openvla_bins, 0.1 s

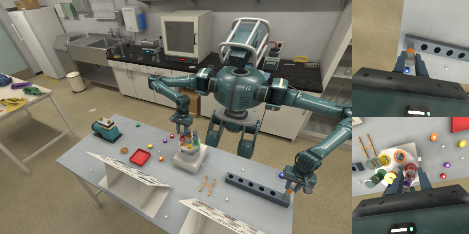R 36 96 1023, -1 87 50, -87 -25 42, 35. L 541 332 803, 8 78 62, -87 -25 43, 23. Base. Camera 943, -8 -78 -63

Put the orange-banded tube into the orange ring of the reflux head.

128 124 125 128 128 128 82 127 123 124 128 128 128 33 128 128 128
